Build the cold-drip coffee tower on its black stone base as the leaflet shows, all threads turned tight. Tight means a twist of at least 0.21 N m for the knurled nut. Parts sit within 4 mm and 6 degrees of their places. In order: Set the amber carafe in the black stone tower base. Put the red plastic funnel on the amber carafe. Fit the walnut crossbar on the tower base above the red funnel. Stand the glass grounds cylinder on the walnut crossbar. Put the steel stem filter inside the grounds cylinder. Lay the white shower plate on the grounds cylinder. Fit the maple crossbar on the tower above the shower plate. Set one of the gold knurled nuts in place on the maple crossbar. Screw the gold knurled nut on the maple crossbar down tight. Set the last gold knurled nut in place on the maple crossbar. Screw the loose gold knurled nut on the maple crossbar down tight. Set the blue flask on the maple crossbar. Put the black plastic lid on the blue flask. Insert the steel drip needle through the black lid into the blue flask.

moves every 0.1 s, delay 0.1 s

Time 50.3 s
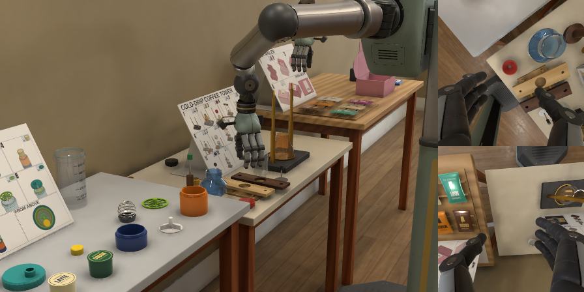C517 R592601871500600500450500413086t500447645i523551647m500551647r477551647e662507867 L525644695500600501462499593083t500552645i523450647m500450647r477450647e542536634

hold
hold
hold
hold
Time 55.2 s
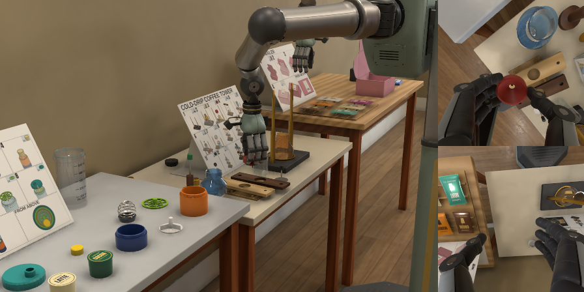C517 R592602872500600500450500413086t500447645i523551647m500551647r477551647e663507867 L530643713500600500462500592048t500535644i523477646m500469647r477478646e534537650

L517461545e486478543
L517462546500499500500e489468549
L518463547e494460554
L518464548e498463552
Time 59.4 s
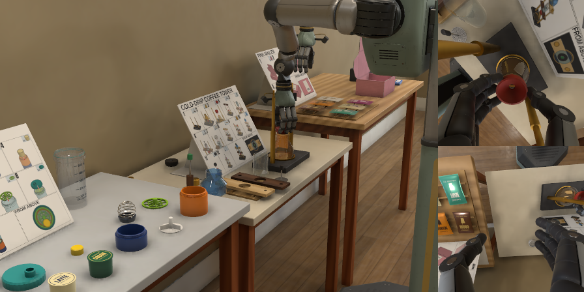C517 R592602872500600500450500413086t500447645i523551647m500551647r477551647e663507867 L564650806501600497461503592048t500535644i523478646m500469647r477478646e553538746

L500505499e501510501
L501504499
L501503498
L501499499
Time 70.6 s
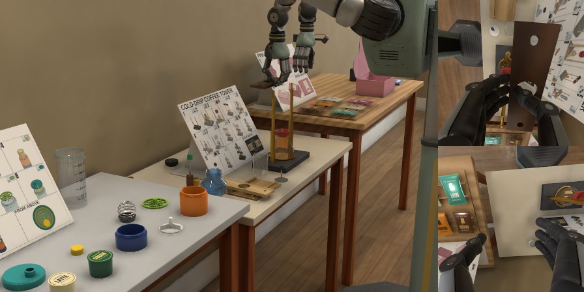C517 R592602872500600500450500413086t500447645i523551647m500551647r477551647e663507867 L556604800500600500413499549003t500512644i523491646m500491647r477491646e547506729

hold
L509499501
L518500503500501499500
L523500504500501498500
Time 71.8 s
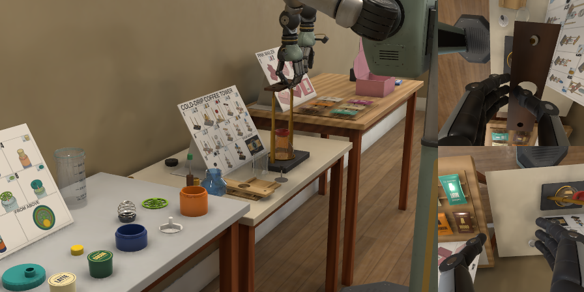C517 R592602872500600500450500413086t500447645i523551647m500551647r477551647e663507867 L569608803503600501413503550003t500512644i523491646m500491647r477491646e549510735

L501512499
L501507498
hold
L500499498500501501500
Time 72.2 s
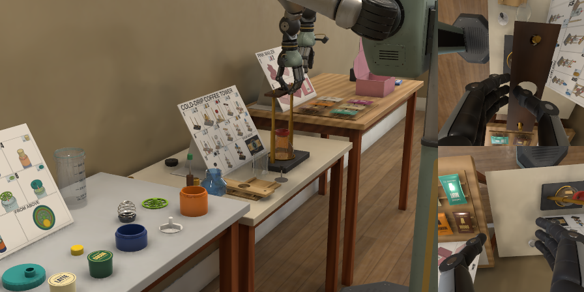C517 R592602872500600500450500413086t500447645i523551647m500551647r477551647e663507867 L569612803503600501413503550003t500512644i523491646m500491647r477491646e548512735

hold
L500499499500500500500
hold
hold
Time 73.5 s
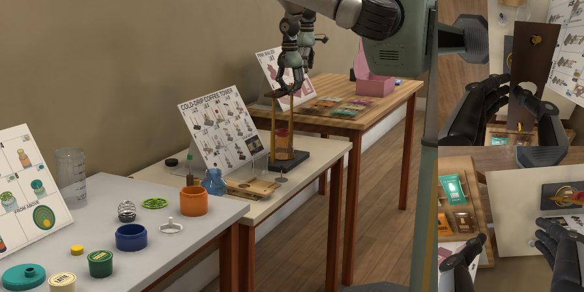C517 R592602872500600500450500413086t500447645i523551647m500551647r477551647e663507867 L569613803503600500413503549003t500512644i523491646m500491647r477491646e548513736

L501503498
hold
hold
L500501499t500485493r500509496
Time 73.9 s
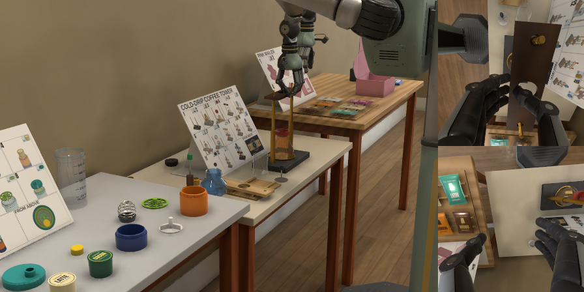C517 R592602872500600500450500413086t500447645i523551647m500551647r477551647e663507867 L569614803503600500413503549003t500512644i523491646m500491647r477491646e548514736

L500509499
L501519499e502510507
L501524499
L500526498
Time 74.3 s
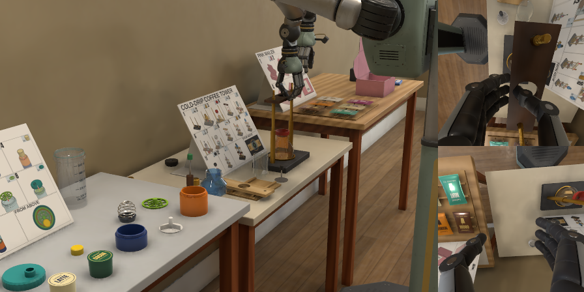C517 R592602872500600500450500413086t500447645i523551647m500551647r477551647e663507867 L569620803503600500413503549003t500512644i523491646m500491647r477491646e548518738

L501527498500501500500
L501526498
L501526499
L501526499
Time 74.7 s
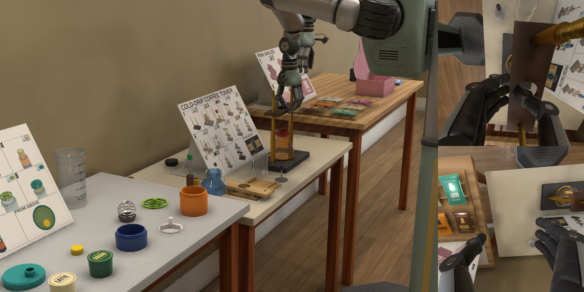C517 R592602872500600500450500413086t500447645i523551647m500551647r477551647e663507867 L569633803503600500413503550003t500512644i523491646m500491647r477491646e548526740

L500524499
L501519499
L501510499
hold
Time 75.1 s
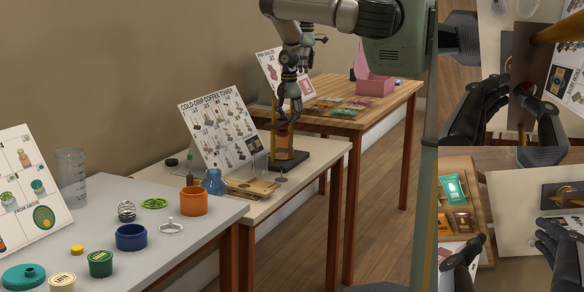C517 R592602872500600500450500413086t500447645i523551647m500551647r477551647e663507867 L570642803503600500413503550003t500512644i523491646m500491647r477491646e549532742

hold
hold
L500499498
L500501498
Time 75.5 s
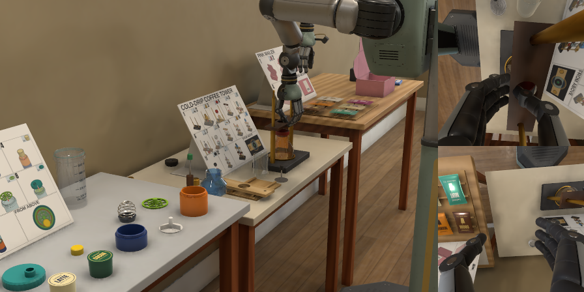C517 R592602872500600500450500413086t500447645i523551647m500551647r477551647e663507867 L570643803503600500413503550003t500512645i523491646m500491647r477491646e549532742

L501502498
L501503499
L501502499
hold
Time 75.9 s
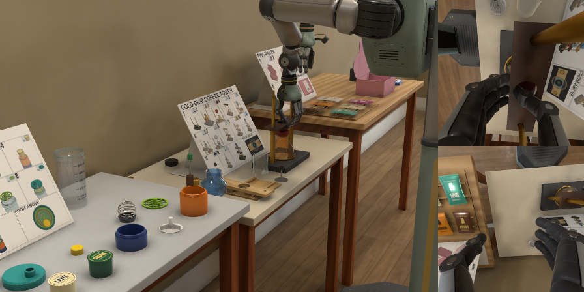C517 R592602872500600500450500413086t500447645i523551647m500551647r477551647e663507867 L570644803503600500413503550003t500512645i523491646m500491647r477491646e549533742

hold
L501500498t500492497i500504498m500505498r500504498
Lt500499500i500501500m500501500r500501500
Lt500501500i500499500m500499500r500499500
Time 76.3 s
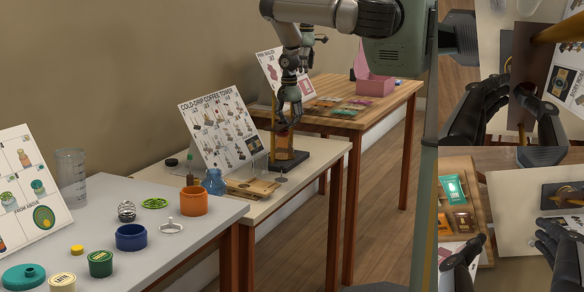C517 R592602872500600500450500413086t500447645i523551647m500551647r477551647e663507867 L570644803503600500413503550004t500513645i523490647m500491647r477491646e549533742

Li500499500m500499500r500499500
L500499499t500500499i500498500m500499500r500499500
L500498499t500501500m500498500r500498500
L500496499t500505500i500495500m500495500r500495500
L500492498t500509500i500491500m500490500r500491500
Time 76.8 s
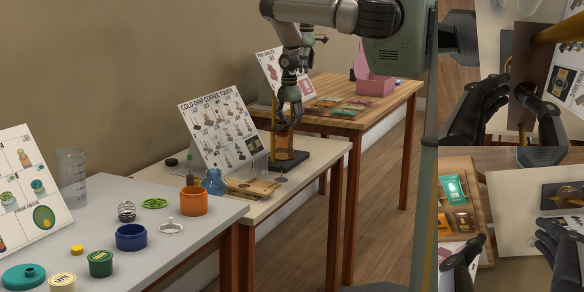C517 R592602872500600500450500413086t500447645i523551647m500551647r477551647e663507867 L570644803503600500413503550008t500514645i523489647m500489647r477489646e549532742

L501483498t500512500i500489500m500488500r500488500
L500471498t500512500i500487500m500487500r500487500
L500458498t500512500i500488500m500488500r500487500e499471493
L499446496t500512500i500487500m500488500r500488500e500463490
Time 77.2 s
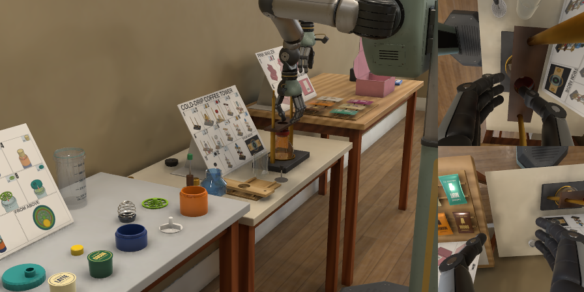C517 R592602872500600500450500413086t500447645i523551647m500551647r477551647e663507867 L570635803503600500413503550032t500526645i523477647m500476647r477477646e548524739

L496442492t500513500i500488500m500488500r500488500
L492442487500500500500t500513500i500488500m500488500r500488500
L485446480t500513500i500488500m500488500r500488500
L479453472500500501500t500513500i500488500m500488500r500487500
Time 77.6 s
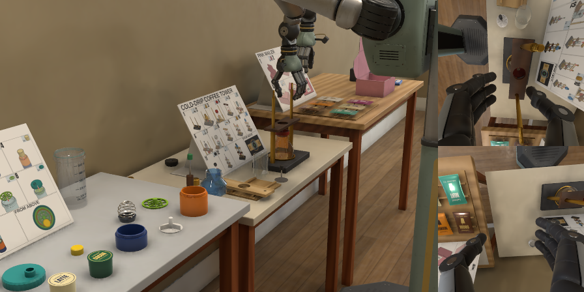C517 R592602872500600500450500413086t500447645i523551647m500551647r477551647e663507867 L567610799503600501414502550059t500539645i523463647m500463647r477463647e546508729

L472466464t500513500i500488500m500488500r500488500
L468480458499500501500t500508500e487484459
L466497456
L467512459
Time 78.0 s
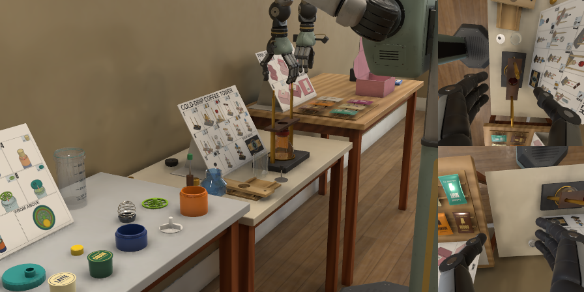C517 R592602872500600500450500413086t500447645i523551647m500551647r477551647e663507867 L554597783501600501413500550083t500551645i523450647m500450647r477450647e540501711

L472530465
L479543473500500501500
L487553482
L493555490e491531505
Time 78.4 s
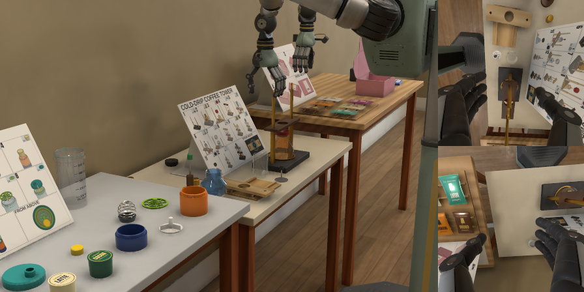C517 R592602872500600500450500413086t500447645i523551647m500551647r477551647e663507867 L542612770500600501414500550085t500552645i523449647m500449647r477449647e533512702

L496557495e494532512
L499558497
L501557498
L500552499
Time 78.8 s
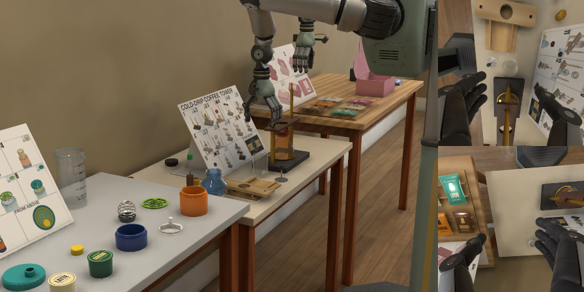C517 R592602872500600500450500413086t500447645i523551647m500551647r477551647e663507867 L540638768500600500413500550085t500552645i523449647m500449647r477449647e531527707

L500540499
L501526499
L501512499
hold
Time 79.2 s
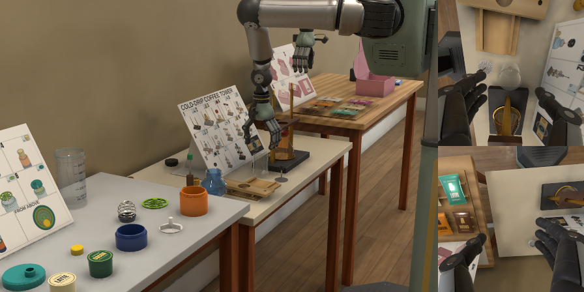C517 R592602872500600500450500413086t500447645i523551647m500551647r477551647e663507867 L541654768500600500413500550085t500552645i523449647m500449647r477449647e531536710

hold
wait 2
L500500499
hold
hold
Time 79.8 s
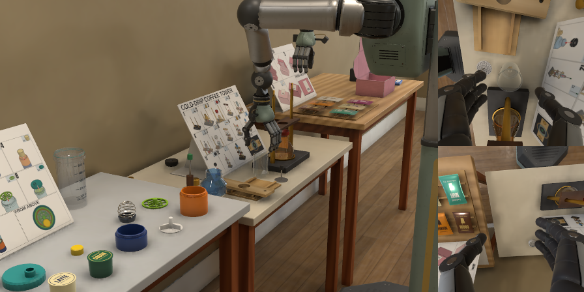C517 R592602872500600500450500413086t500447645i523551647m500551647r477551647e663507867 L540655768500600501413500550085t500552645i523449647m500449647r477449647e531536710

hold
L501507498t500496500i500503500m500502500r500503500
L502517497499500500500t500492500i500507500m500505500r500507500e501519503
L501525497t500489500i500510500m500509500r500510500e502525504
L500527498t500490500i500511500m500511500r500512500e503523506
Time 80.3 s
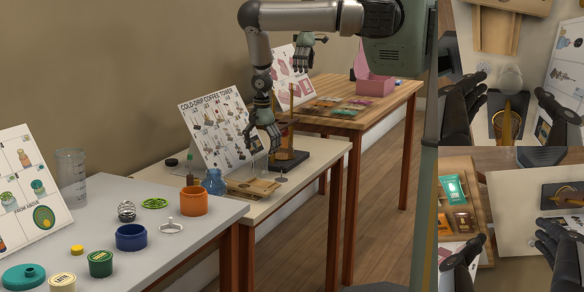C517 R592602872500600500450500413086t500447645i523551647m500551647r477551647e663507867 L541660768500600500413500550078t500548645i523453647m500452647r477453647e531542711

L500517499i500512500m500511500r500512500e502514503
L501506498t500495500i500512500m500511500r500512500
Lt500495500i500512500m500511500r500512500
Lt500493500i500511500m500512500r500511500
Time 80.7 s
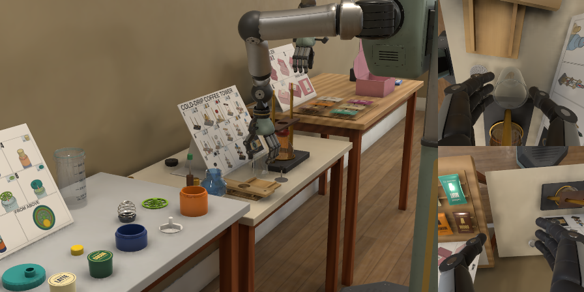C517 R592602872500600500450500413086t500447645i523551647m500551647r477551647e663507867 L541666768500600500413500550058t500540645i523467647m500465647r477467647e531546711

Lt500490500i500505500m500506500r500505500
Lt500499499i500501500m500502499r500500499
Lt500494498i500501499m500505498r500501499
L500499499t500489497i500504498m500510497r500504498
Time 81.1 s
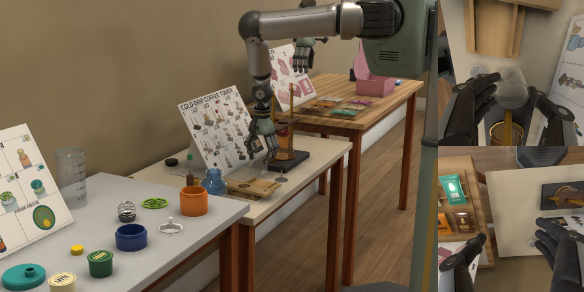C517 R592602872500600500450500413086t500447645i523551647m500551647r477551647e663507867 L541666768500600500413500550053t500537645i523473647m500467647r477473646e531546711

Lt500484497i500506498m500511498r500507499
Li500506499m500512498
Lt500485497i500507499m500514497r500505499
Lr500505499
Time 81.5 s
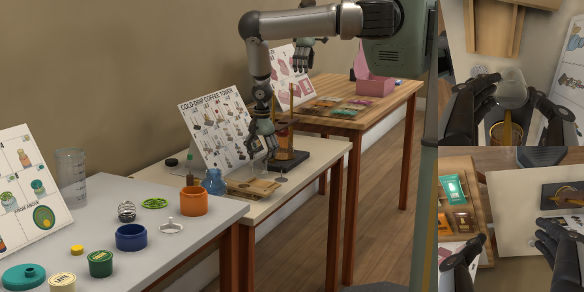C517 R592602872500600500450500413086t500447645i523551647m500551647r477551647e663507867 L541666768500600500413500550050t500535645i523475646m500467647r477476646e531546711

L500497499
L501485499
L501469499
L501453499
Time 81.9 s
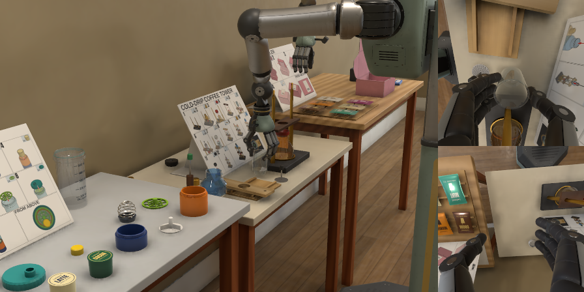C517 R592602872500600500450500413086t500447645i523551647m500551647r477551647e663507867 L541659768500600500413500550050t500535645i523475646m500467647r477477646e531542710

L501442498
L501436498e500458490
L501435499
L501435499
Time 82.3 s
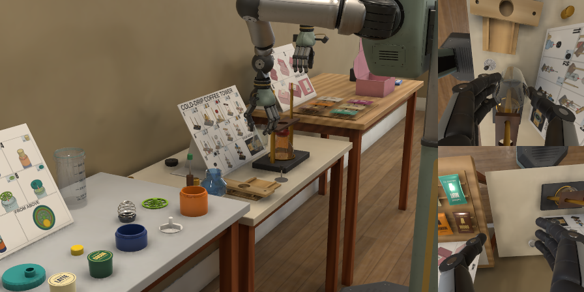C517 R592602872500600500450500413086t500447645i523551647m500551647r477551647e663507867 L541632768500600500413499550050t500535645i523475646m500467647r477477646e530524704

L501437499
L501436501500499500500e509462493
L504437504500498500500e516453499
L508439511499495500500e521452506
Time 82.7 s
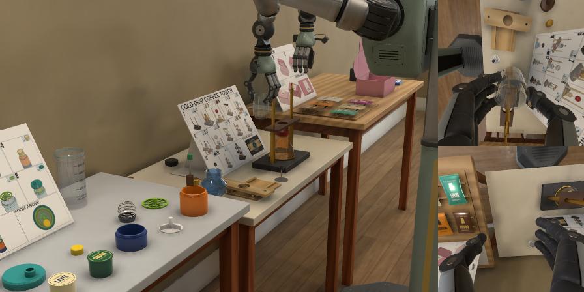C517 R592602872500600500450500413086t500447645i523551647m500551647r477551647e663507867 L541605769499600500413499549050t500535645i523475646m500467647r477477646e534506700

L512441518499492500500e525456514
L519452530500488500500e524469526
L525463541500484500500e528474538
L529481548499481500500e528487549
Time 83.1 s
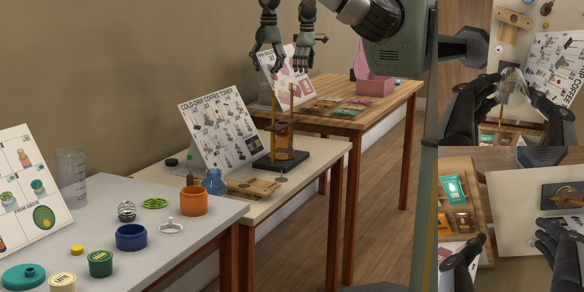C517 R592602872500600500450500413086t500447645i523551647m500551647r477551647e663507867 L549584781500600499405500533050t500535645i523475646m500467647r477477646e546490710

L531497551500479501500e524503553
L529515547500481500500
L523529539500484500500
L516545525501489500500
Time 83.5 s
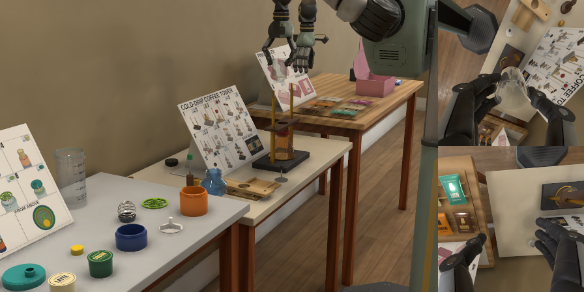C517 R592602872500600500450500413086t500447645i523551647m500551647r477551647e663507867 L562589803500600497400500504050t500535645i523475646m500467647r477477646e554496732

L508556511501495501500
L502561502
L500557499501500500500
L500544498
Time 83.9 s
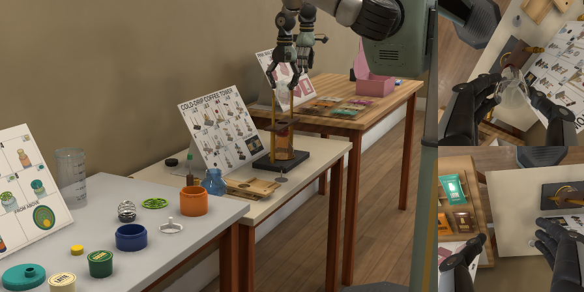C517 R592602872500600500450500413086t500447645i523551647m500551647r477551647e663507867 L564614806500600498400500499050t500535645i523475646m500467647r477477646e552512740

L501530498
L501514498
L501503498
L500499498
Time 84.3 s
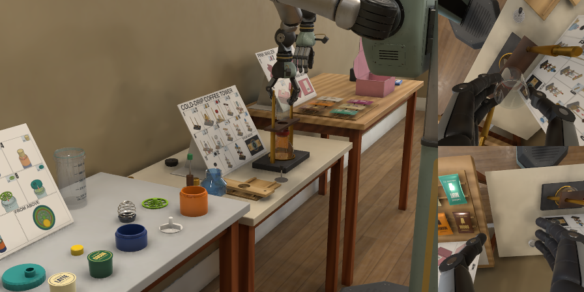C517 R592602872500600500450500413086t500447645i523551647m500551647r477551647e663507867 L564623806500600498400500499050t500535645i523475646m500467647r477477646e551517741

hold
hold
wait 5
Lr500506498
L501500498501500500500
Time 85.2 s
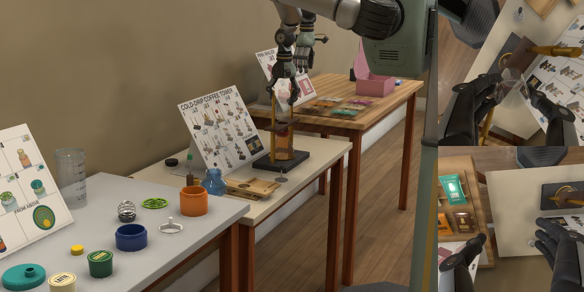C517 R592602872500600500450500413086t500447645i523551647m500551647r477551647e663507867 L564623806500600498400500499050t500535645i523475646m500467647r477477646e551517741

L502501499
L502503499501500499500
L502504499501500499500
L501504499
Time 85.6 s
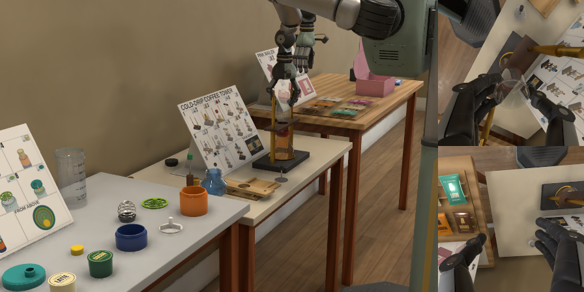C517 R592602872500600500450500413086t500447645i523551647m500551647r477551647e663507867 L564624806501600500400501499050t500535645i523475646m500467647r477477645e551519741

L501504499501500500500
L501504499
L501504498
L501504498
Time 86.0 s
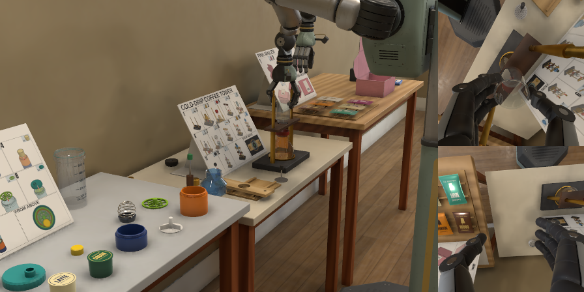C517 R592602872500600500450500413086t500447645i523551647m500551647r477551647e663507867 L564627807501600500400501499050t500535645i523475646m500467647r477477645e550520741

L501504499
L500504499
L500504498
L500504498
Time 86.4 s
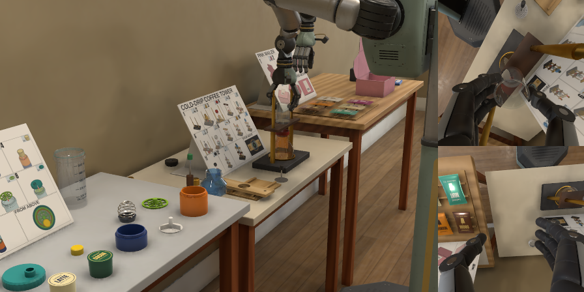C517 R592602872500600500450500413086t500447645i523551647m500551647r477551647e663507867 L564629807501600500400501499050t500535645i523475646m500467647r477477645e550522741

L501504499
L501503499
L501499498
hold
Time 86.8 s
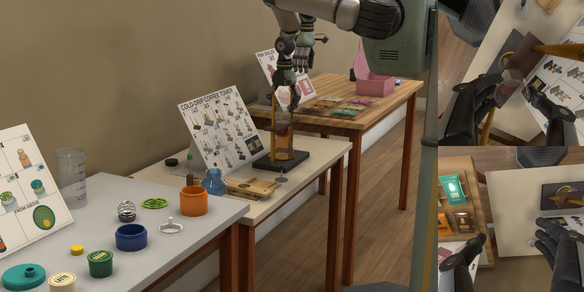C517 R592602872500600500450500413086t500447645i523551647m500551647r477551647e663507867 L565630806501600500400501499050t500536645i523475646m500468647r477477645e550522741

L500499499
hold
hold
hold
Lt500486498i500505499m500512498r500504499
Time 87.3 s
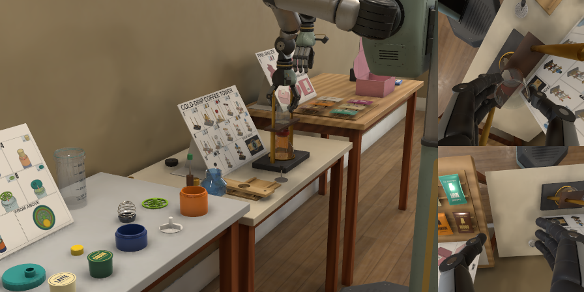C517 R592602872500600500450500413086t500447645i523551647m500551647r477551647e663507867 L564630807501600500400501499050t500536645i523475646m500468647r477477645e550522741

Lt500494501i500493503m500504501r500490504
Lt500512505i500465503m500486504r500465505
Lt500531503i500436492m500473503r500435493
Lt500537499i500438486m500462498r500438486
Lt500529497i500458484m500470496r500458484
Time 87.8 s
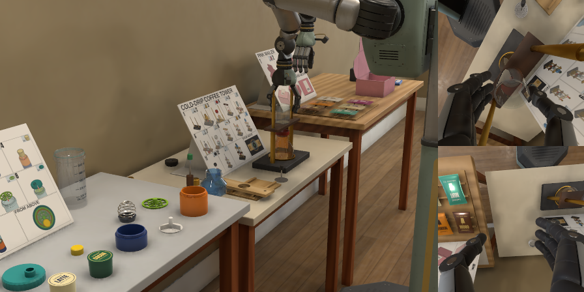C517 R592602872500600500450500413086t500447645i523551647m500551647r477551647e663507867 L564630807501600500400501499083t500551650i523432648m500450651r477433648e550522741

Lr500481489
Lt500508498i500488491r500489492
Lt500505498r500491493
L501496498t500501499i500494495m500502500
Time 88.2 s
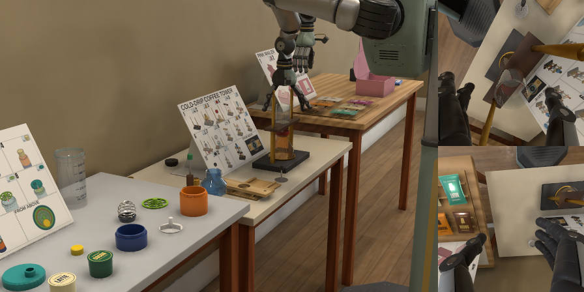C517 R592602872500600500450500413086t500447645i523551647m500551647r477551647e663507867 L564630807501600500400501499126t500573646i523401633m500427647r477402633e550522741

L501483498t500497499m500505500
L500467498t500493499m500509500
L500452496t500490499m500510499
L500442490t500490499m500511499
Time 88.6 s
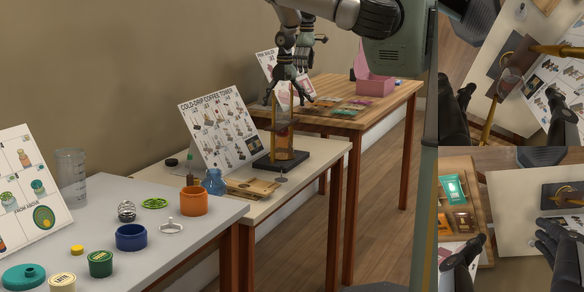C517 R592602872500600500450500413086t500447645i523551647m500551647r477551647e663507867 L564620806501600501400501499117t500569645i523398629m500434647r477398629e550514738

L499443480t500491500m500510500
L497453469t500493500m500510500e493468470
L495473456t500494500m500511500
L494494446t500494500m500512500
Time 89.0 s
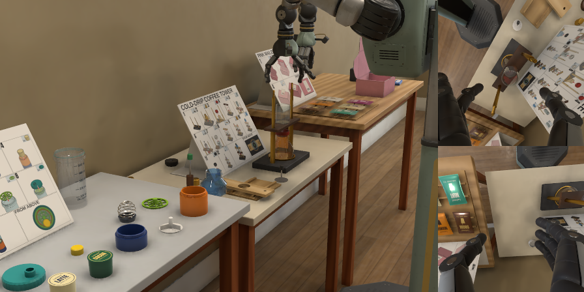C517 R592602872500600500450500413086t500447645i523551647m500551647r477551647e663507867 L563598797500600501400500500095t500559645i523397629m500446647r477398629e546501724

L493513442t500493500m500512500
L493527443499500500500t500492499m500512500
L495539449t500491500m500512500e482519470
L497547457t500491500m500512500e484524477
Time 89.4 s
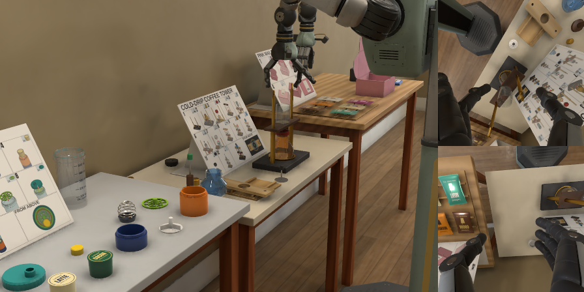C517 R592602872500600500450500413086t500447645i523551647m500551647r477551647e663507867 L560606772500600501400500499074t500552645i523397629m500460646r477398629e536506706

L498553467t500491500m500505500e486531487
L498557475t500491500m500505500
L499559483t500491500
L499562489t500490500
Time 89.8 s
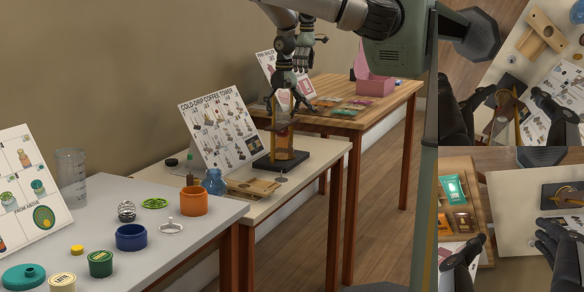C517 R592602872500600500450500413086t500447645i523551647m500551647r477551647e663507867 L559630759500600500400500499056t500542645i523397629m500468647r477398629e530522703

L500562495t500493500m500501500e497541512
L501556498t500497499i500501501m500508498r500501501e500539512
Re497501500 L501542499t500499500i500500499m500501500r500500499e500538504
L501529498t500496500r500500499e500534497
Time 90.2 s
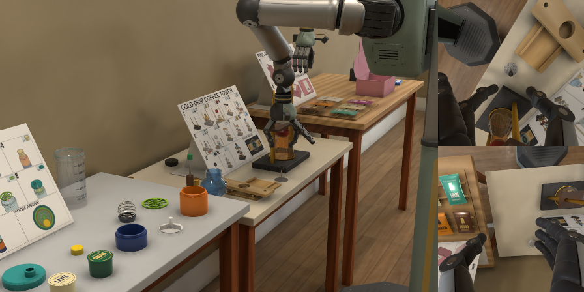C517 R592602872500600500450500413086t500447645i523551647m500551647r477551647e663507867 L559656758500600500400500499045t500535645i523398630m500473646r477398629e530540707

L500513499t500496500i500500499m500503500r500501500
L501504499501501500500t500490498i500501501m500513497r500502502
Lt500498500i500496497m500498500r500499500
L501499499500500500500r500499500
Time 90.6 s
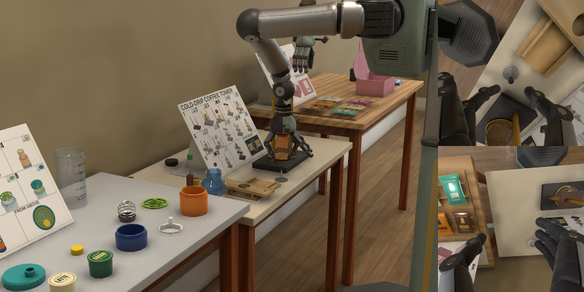C517 R592602872500600500450500413086t500447645i523551647m500551647r477551647e663507867 L559662758500600500400500500033t500530644i523402633m500479645r477399630e530544706

Lr500499499
L500499499
hold
hold
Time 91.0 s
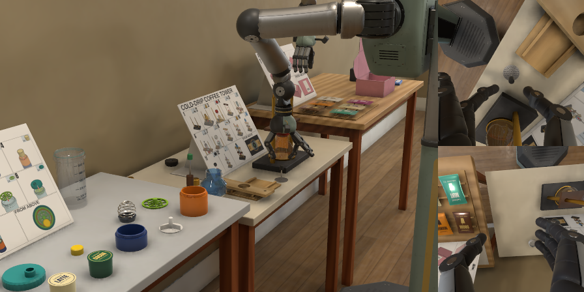C517 R592602872500600500450500413086t500447645i523551647m500551647r477551647e663507867 L559662758500600500400500499042t500531645i523399631m500471646r477398629e530544706

L500500499t500499500
L500507499t500496500m500503500
L500516498t500493500m500507500
L500519498t500490500m500510500
